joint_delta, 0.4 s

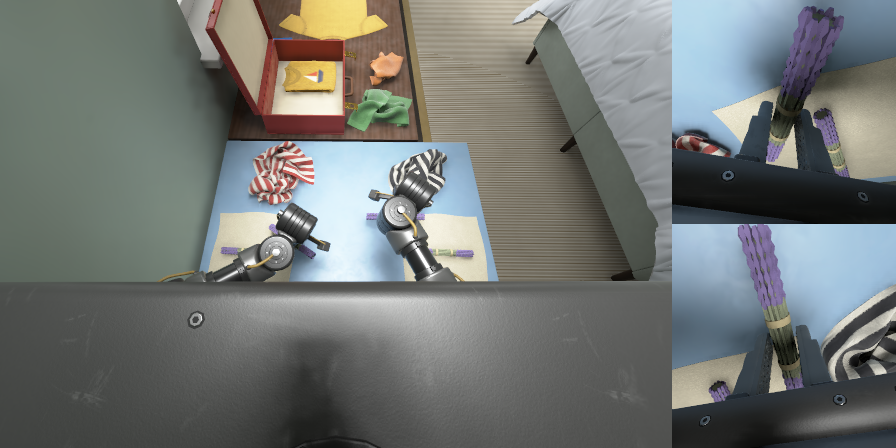R joints 9 -3 -24 88 63 -87 52, 470 -182 862, 18 -1 -98, 98 -1 18, 24. L joints 13 14 -61 96 30 -97 82, 396 132 852, 17 21 -96, -79 61 -1, 23. Torso joints 943. Base. Head 0 66. Camera 111 1 1615, 41 0 -91, 0 -100 0

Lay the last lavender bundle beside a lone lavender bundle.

R446592466588531410517498 L491528487541542437646498 T502 B500500500
